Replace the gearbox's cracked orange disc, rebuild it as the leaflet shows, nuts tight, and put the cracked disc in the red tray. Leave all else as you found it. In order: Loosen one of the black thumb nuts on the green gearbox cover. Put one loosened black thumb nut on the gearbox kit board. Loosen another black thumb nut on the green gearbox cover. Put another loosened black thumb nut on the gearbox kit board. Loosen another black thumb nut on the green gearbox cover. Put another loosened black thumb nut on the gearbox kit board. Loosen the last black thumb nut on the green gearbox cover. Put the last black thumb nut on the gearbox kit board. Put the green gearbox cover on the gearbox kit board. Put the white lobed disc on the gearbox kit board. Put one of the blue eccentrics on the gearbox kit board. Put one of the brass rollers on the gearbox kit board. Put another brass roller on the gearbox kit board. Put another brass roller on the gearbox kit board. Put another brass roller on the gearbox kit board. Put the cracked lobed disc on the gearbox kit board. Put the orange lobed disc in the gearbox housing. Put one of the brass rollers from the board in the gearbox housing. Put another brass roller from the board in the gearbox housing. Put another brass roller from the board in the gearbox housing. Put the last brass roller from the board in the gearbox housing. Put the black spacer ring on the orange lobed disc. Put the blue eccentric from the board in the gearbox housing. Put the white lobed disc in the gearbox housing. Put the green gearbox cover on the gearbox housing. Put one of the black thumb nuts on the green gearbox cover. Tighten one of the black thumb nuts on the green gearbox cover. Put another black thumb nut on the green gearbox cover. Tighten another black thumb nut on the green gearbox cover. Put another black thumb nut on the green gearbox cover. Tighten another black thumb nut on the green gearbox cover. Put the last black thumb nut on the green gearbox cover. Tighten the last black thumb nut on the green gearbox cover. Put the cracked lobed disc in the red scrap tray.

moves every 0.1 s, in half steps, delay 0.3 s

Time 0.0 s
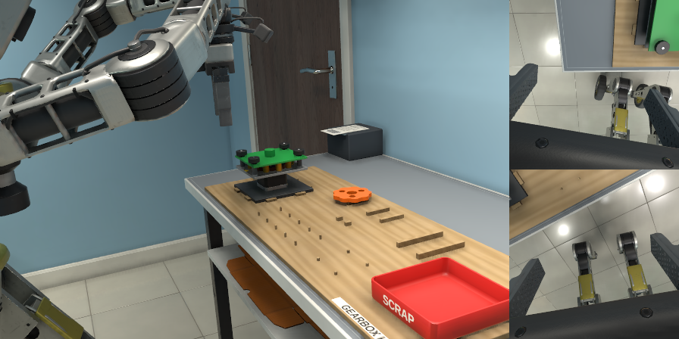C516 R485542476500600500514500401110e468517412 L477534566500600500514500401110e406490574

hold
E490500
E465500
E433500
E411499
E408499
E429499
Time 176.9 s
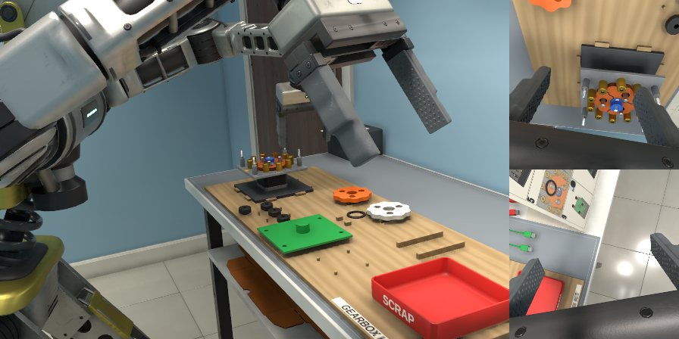C516 R531528347541583463432500426110e449516346 L517564518493597522408502461086e472510554

L448506554481446485500
L462516540486460489500
L477528525492476494500
L489530512496490498500
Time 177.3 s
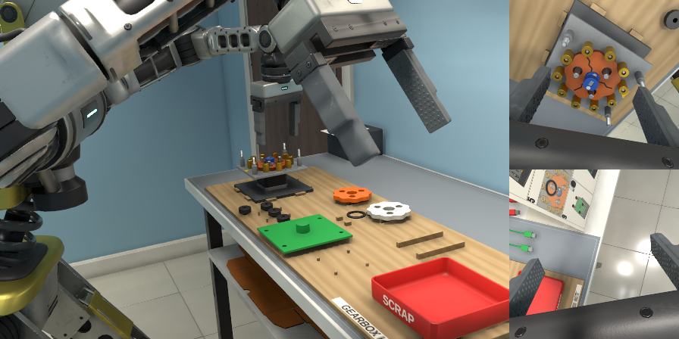C516 R531527347541583463432500426110e449516346 L505565530498600503432501427086e455513576

hold
hold
hold
L500504500500500500460
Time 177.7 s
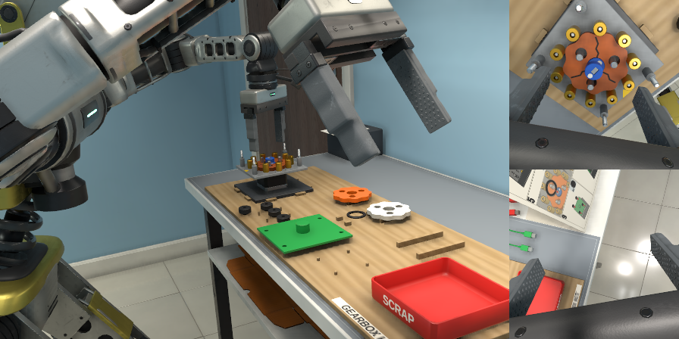C516 R531527347541583462432500426110e449516346 L503570533500600500438500422086e450516581

L500506500500500500460
L500508500500500500460
L502510500500500500481
L500518502
L500526502
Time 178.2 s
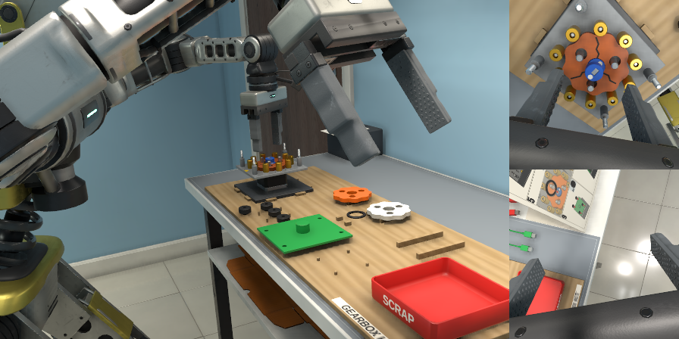C516 R531528347541583462432500426110e449516346 L503571533500600500438500422037e450517581

L498528502
L500526500
L500516500
hold
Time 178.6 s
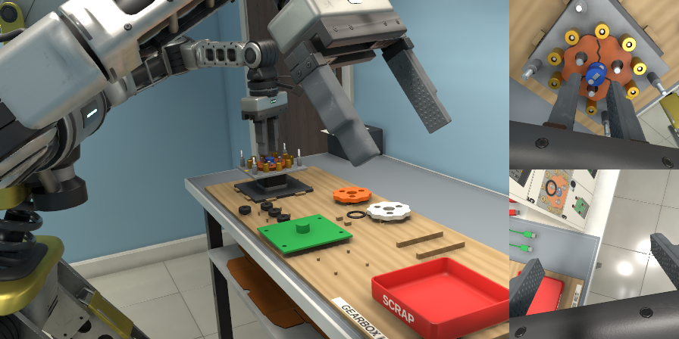C516 R531528347541583462432500426110e449516346 L503575533500600500438500422028e450519582

L500500500
hold
L500500500500500500472
hold
hold
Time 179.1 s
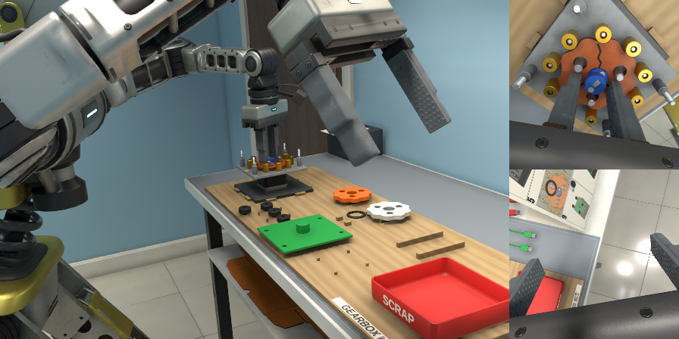C516 R531528347541583462432500426110e449516346 L503578533500600500438500422028e450520582

hold
L500498500
L500488500
L500474500
L500458496
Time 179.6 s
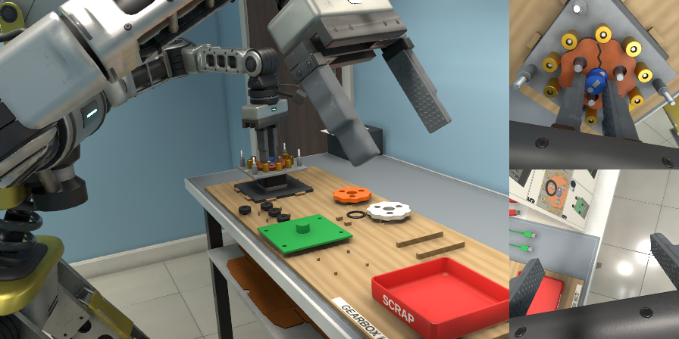C516 R531528347541583462432500427110e449516346 L503577533500600500438500422019e450520582

L497448484
L490452454
L483464421
L481480395
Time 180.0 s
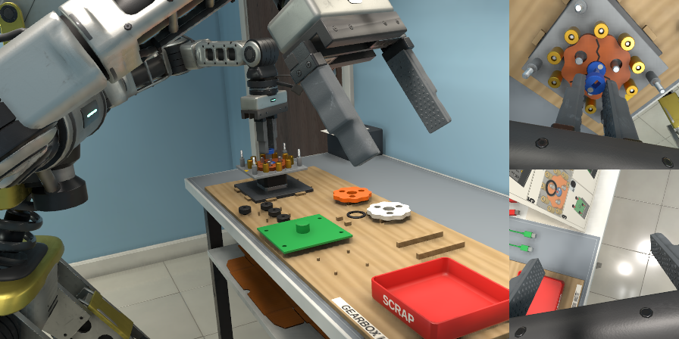C516 R531527347541583462432500427110e449516346 L503568531500600500438500422019e450517581

L477492381e555472438
L474500375500502500500e557472428
L475504377e555478422
L477528389e551496426
